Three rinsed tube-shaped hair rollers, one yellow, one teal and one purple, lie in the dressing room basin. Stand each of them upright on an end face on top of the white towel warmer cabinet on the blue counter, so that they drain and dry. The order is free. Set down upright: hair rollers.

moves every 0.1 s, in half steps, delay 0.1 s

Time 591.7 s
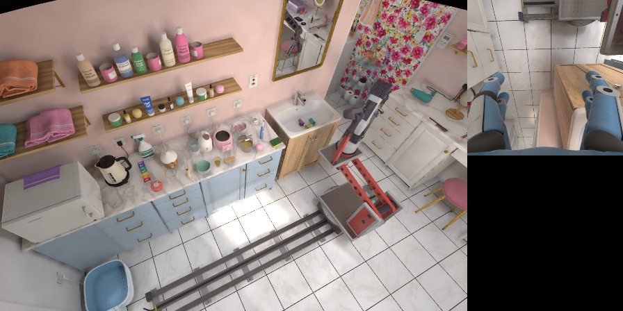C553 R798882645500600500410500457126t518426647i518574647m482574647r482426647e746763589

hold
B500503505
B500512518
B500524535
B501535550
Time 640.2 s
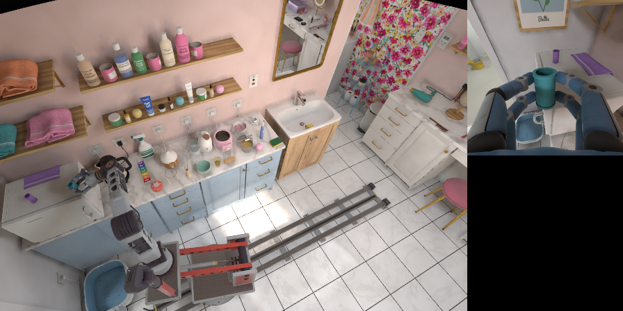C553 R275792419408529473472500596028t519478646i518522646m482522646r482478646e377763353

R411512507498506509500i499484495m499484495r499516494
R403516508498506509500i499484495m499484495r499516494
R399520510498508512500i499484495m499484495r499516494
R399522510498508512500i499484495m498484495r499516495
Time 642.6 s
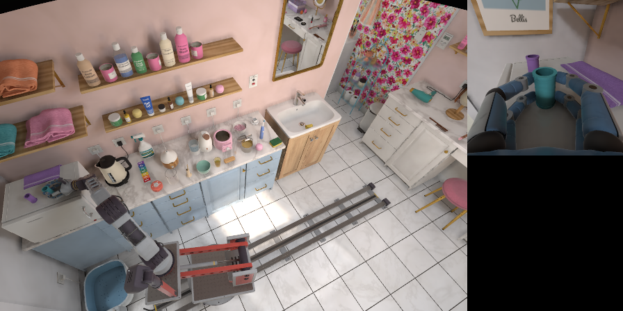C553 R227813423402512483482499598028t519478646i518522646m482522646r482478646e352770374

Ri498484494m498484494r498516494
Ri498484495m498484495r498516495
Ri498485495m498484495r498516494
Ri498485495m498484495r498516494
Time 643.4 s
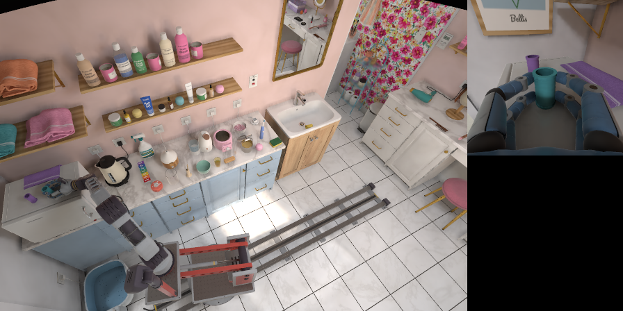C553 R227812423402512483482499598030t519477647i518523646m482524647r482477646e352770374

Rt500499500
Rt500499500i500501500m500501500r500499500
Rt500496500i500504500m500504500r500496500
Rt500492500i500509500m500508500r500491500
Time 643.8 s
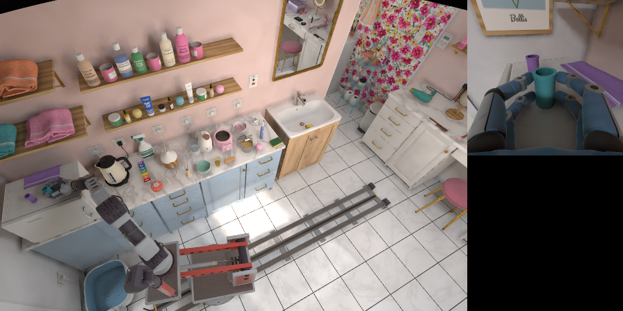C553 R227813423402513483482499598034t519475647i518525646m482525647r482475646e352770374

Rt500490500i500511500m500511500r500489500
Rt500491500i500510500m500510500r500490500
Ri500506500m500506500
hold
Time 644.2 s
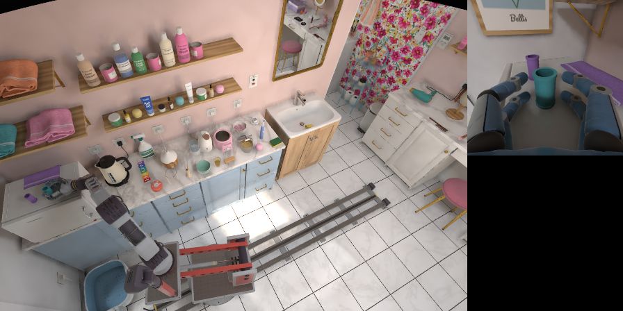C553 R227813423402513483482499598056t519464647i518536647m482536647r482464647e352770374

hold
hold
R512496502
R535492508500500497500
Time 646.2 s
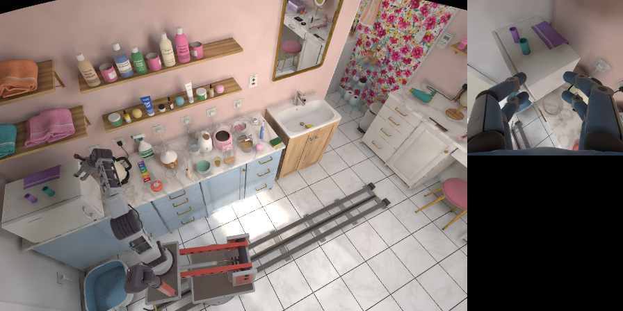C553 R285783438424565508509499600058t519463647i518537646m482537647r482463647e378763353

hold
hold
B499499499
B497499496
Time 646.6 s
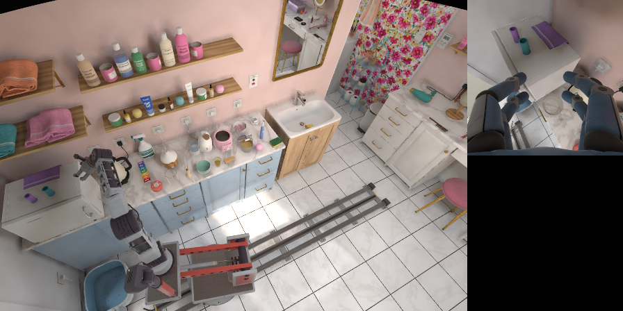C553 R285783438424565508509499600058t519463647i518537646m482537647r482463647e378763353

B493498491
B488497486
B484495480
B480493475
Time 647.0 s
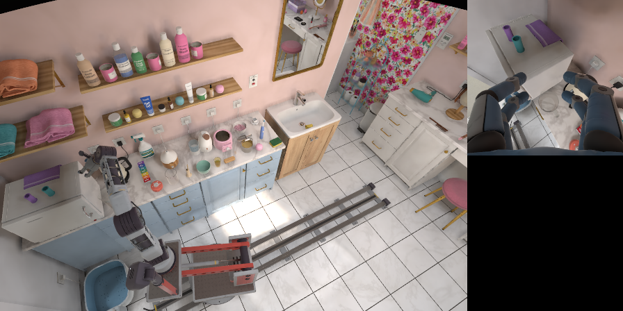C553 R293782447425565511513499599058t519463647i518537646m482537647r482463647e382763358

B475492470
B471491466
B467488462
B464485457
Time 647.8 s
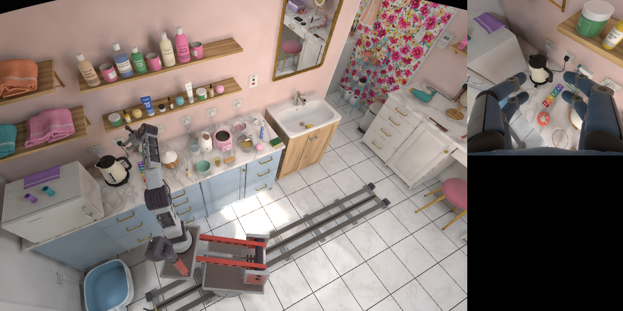C553 R348783500429565529537499593058t519463647i518537646m482537647r482463647e412763392

B448467439
B447463436
B446459435
B446455433
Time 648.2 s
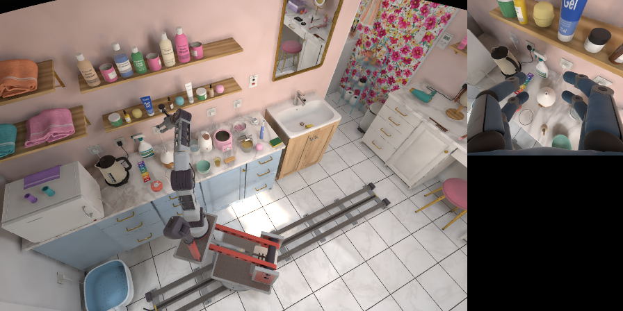C553 R397783536436565541553499585058t519463647i518537646m482537647r482463647e441763418

B446451431
B447447430
B450443429
B453440429
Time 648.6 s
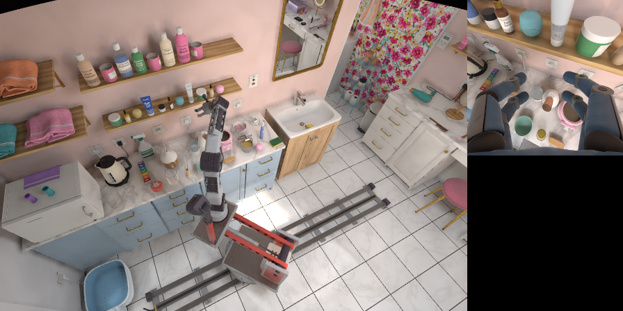C553 R459783570446565553570499572058t519463647i518537646m482537647r482463647e477763446

B455438429
R500498500 B459436429
B464435430
B468435431
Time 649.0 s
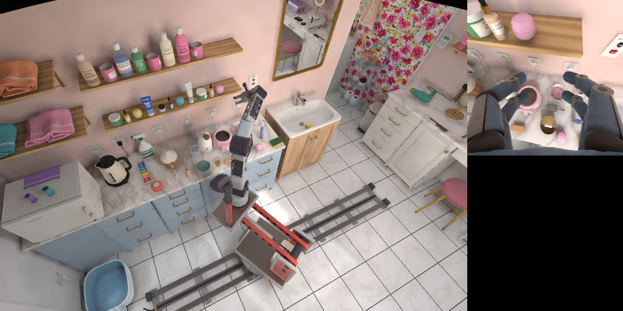C553 R525783599458565563583499556058t519463647i518537646m482537647r482463647e517763473

B472436433
B476438434
B480440437
B485442439
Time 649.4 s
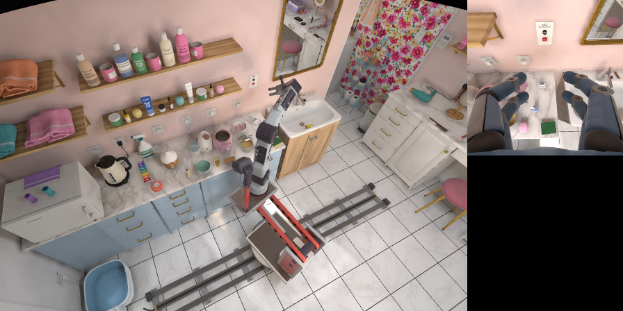C553 R587783617471565570592499539058t519463647i518537646m482537647r482463647e555763495

B488445442
B491449446
B494453450
B496458453
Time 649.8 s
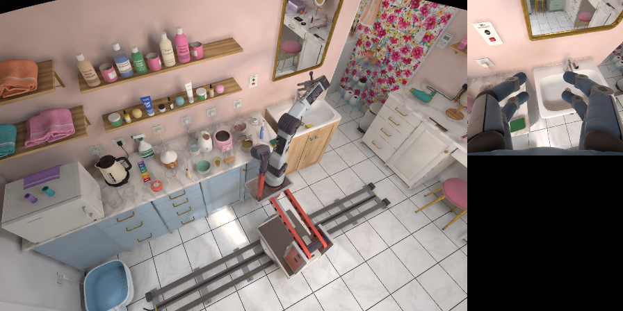C553 R637783626483565574597499523058t519463647i518537646m482537647r482463647e586763511

B498462457
B500466461
B500471466
B501476471
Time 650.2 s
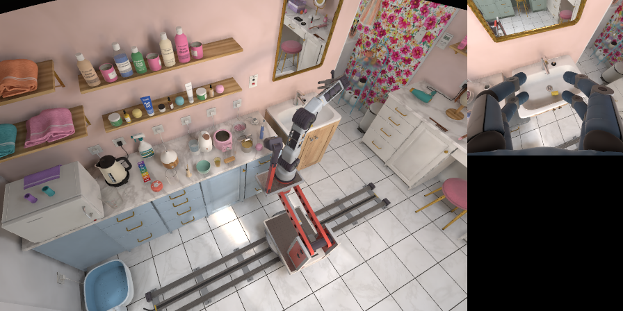C553 R673783629492565576599499512058t519463647i518537646m482537647r482463647e608763521

B502480476
B501484480
B501488485
B501493491
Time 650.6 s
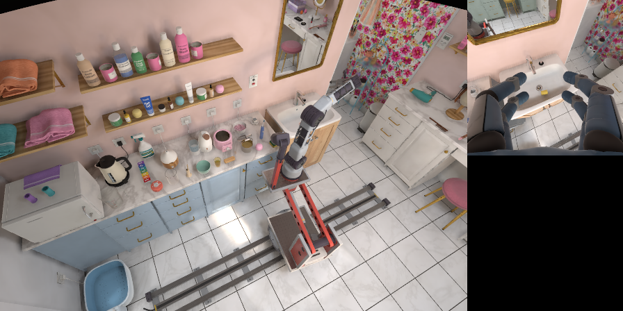C553 R690783629496565576600499506058t519463647i518537646m482537647r482463647e619763525

hold
hold
hold
hold
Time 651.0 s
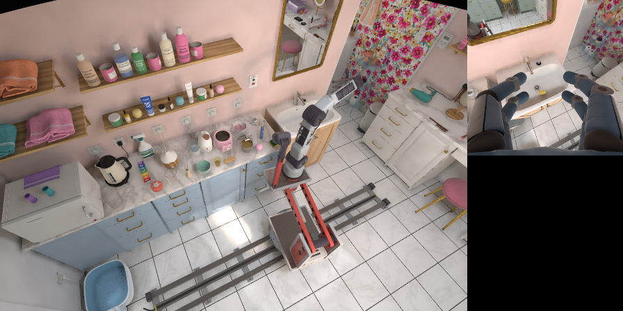C553 R692782629497565576600499505058t519463647i518537646m482537647r482463647e620763525

hold
R503524513493506496500
R507550526485514496500
R508570538479522493500
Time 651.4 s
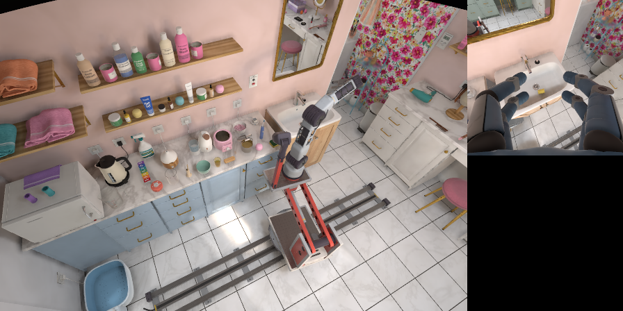C553 R693788632502569573600497500058t519463647i518537646m482537647r482463647e621763526

R505578541477526494500
R503584544475526492500
R503586544474528494500
R501582543475528495500
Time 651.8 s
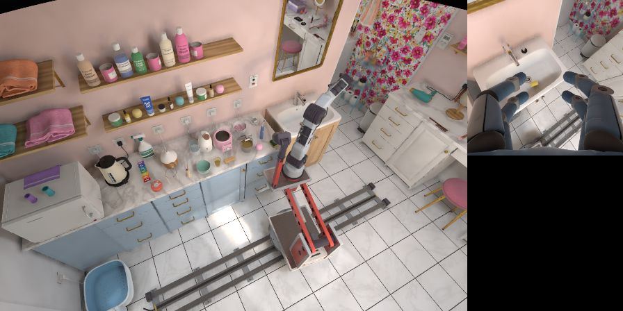C553 R694805640518580557598491482058t519463647i518537646m482537647r482463647e623763531

R500582544477530496500
R498582543477530499500
R496582543479530501500
R495582540479530501500
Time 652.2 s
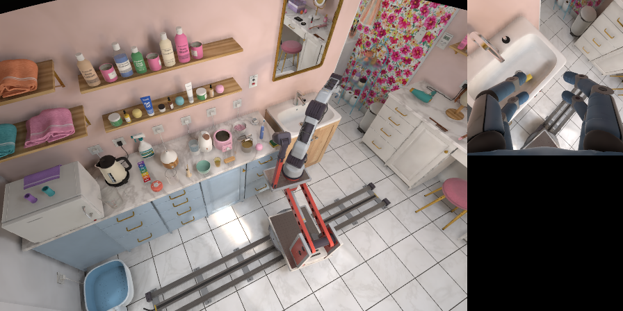C553 R695823649529588538592486463058t519463647i518537646m482537647r482463647e628765543

R495582540477532502500
R494582542479532503500
R492580540481532505500
R492580538481532505500
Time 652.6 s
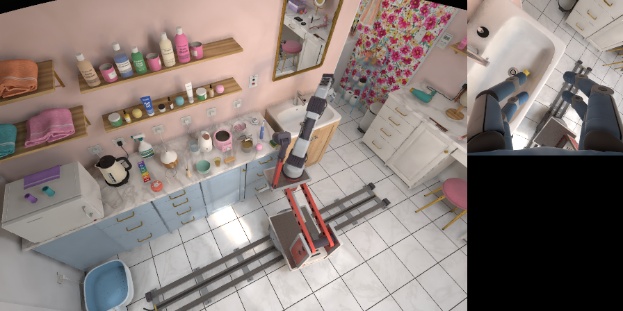C553 R693840657533593517582481445058t519463647i518537646m482537647r482463647e633772561

R494582539482532506500
R491584539481532507500
R491582539482532509500
R489584538482532509500
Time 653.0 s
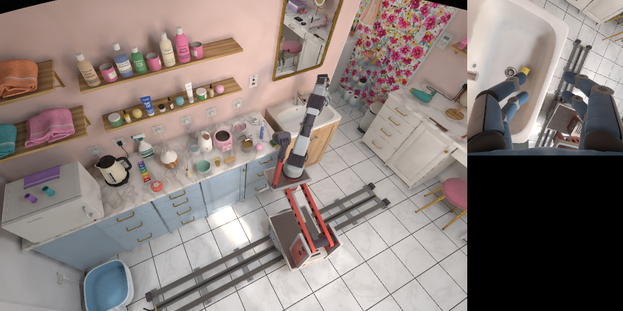C553 R692858664529596496568477430058t519463647i518537646m482537647r482463647e639783580

R489582535485532509500
R489586535487532510500
R490584534485532511500
R489590532485532511500
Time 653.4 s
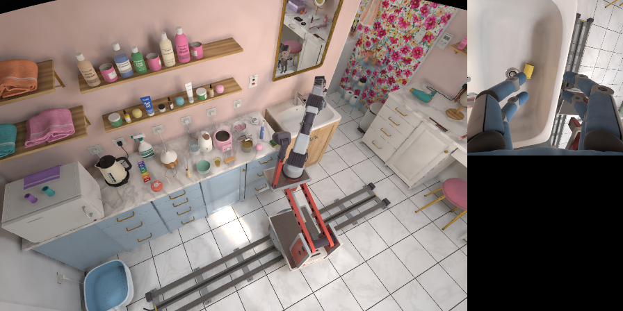C553 R689876671519596480552473419058t519463647i518537646m482537647r482463647e644799597

R489590532487534513500
R489592529490534512500
R487596525490532512500
R488590518491528511500
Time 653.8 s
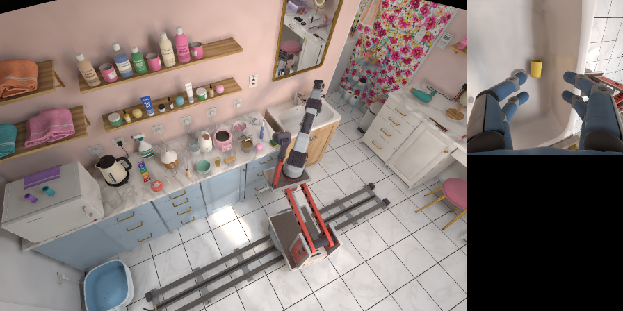C553 R686895677505595469533469411058t519463647i518537646m482537647r482463647e649820610

R490584512494522511500
R492568504498516506500
R494554498497510503500
R495530496
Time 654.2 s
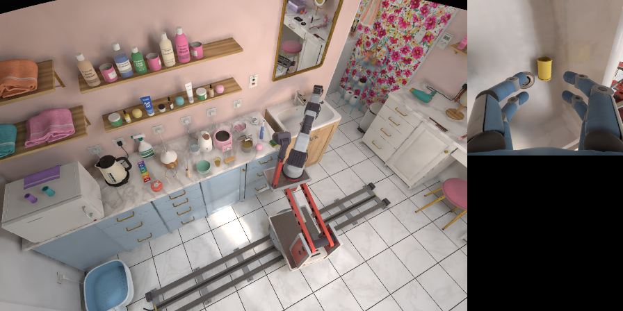C553 R684910678496594465523467409058t519463647i518537646m482537647r482463647e652832614

hold
R500498500
hold
hold
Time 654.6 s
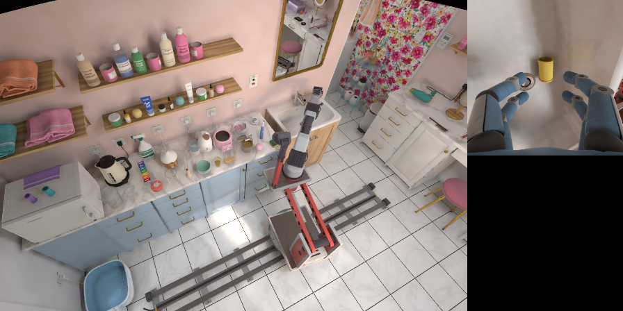C553 R684912678495594465523467409058t519463647i518537646m482537647r482463647e652833615

R500500500498502499500
R500502500496502499500
R500502500496502499500
hold
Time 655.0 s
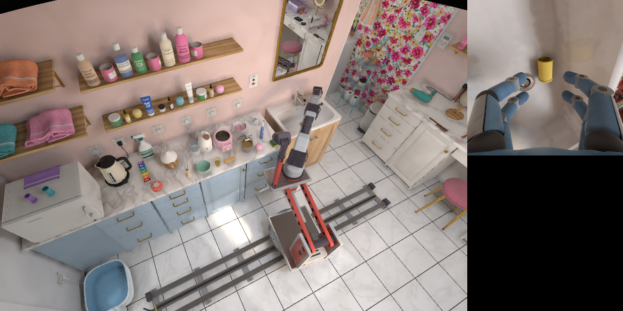C553 R684912678495593463522465409058t519463647i518537646m482537647r482463647e652835615

hold
hold
R500498500
R500496500500500497500
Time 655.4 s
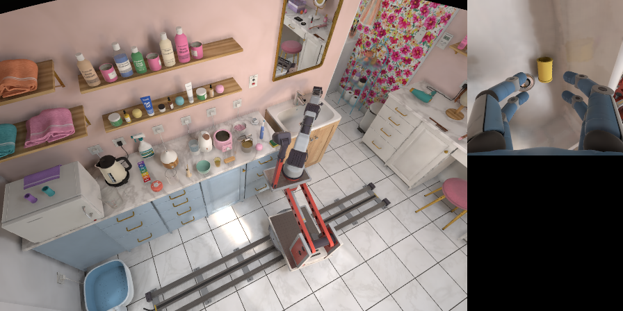C553 R684912678495593463522465409058t519463647i518537646m482537647r482463647e652835615

R500496500
hold
hold
R500498500500498500500
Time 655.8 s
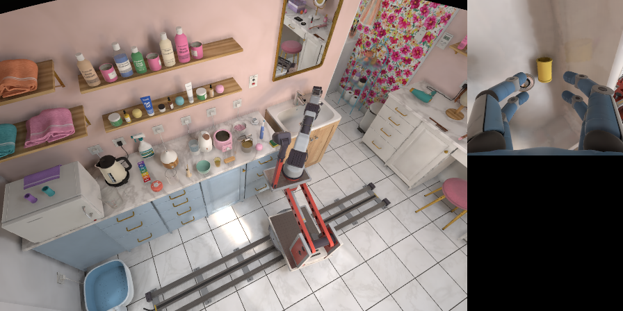C553 R684911678497593463521464409058t519463647i518537646m482537647r482463647e652834615

hold
hold
hold
R499528489
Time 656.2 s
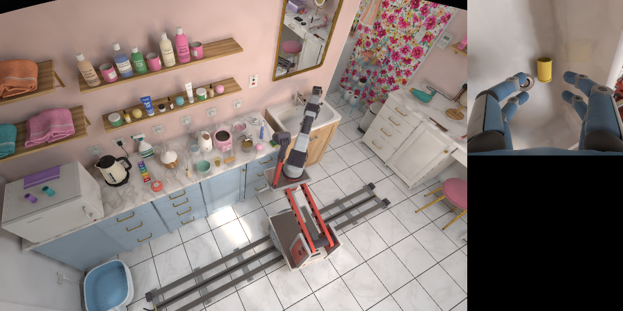C553 R684911678497593463522464409058t519463647i518537646m482537647r482463647e652834615

R498556477502500501500
R499572470
R499570470
R498564475
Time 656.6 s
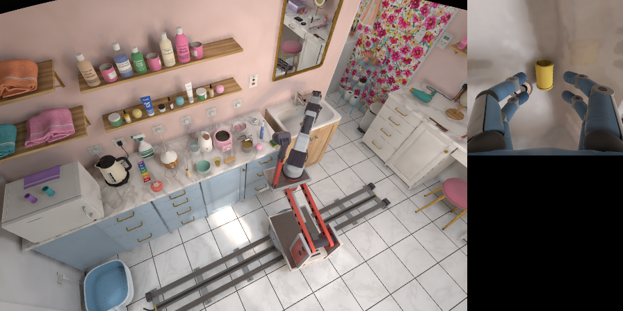C553 R683925673496593463522465409058t519463647i518537646m482537647r482463647e653832614

R497554479
R497540485
R499528489
R501514493
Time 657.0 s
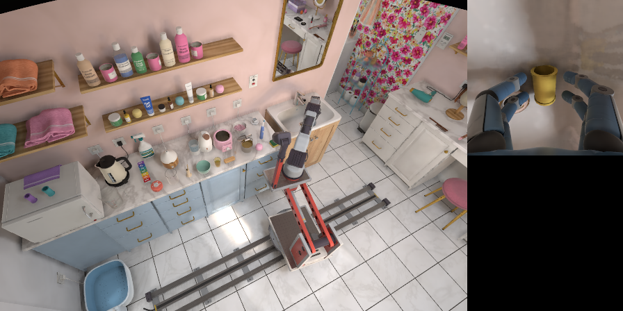C553 R683934669496593463522465409058t519463647i518537646m482537647r482463647e653833614

hold
R500502500499500502500
hold
hold
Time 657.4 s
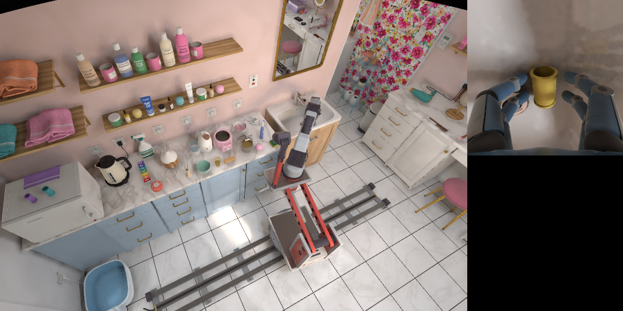C553 R683934669496593464523465409057t519464646i518537646m482537647r482463647e653833614

Rt500501500i500498500m500498500r500502500
Rt500505500i500495500m500495500r500505500
R500502497
Rt500504500i500495500m500495500r500505500
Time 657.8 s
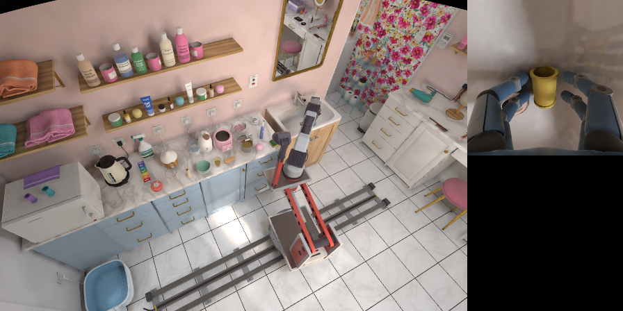C553 R683934669496593463523465409050t519468646i518534647m482533647r482466647e653833614

R500500500t500504500i500495500m500495500r500505500
Rt500504500i500495500m500495500r500505500
Rt500504500i500495500m500495500r500505500
Rt500504500i500495500m500495500r500505500
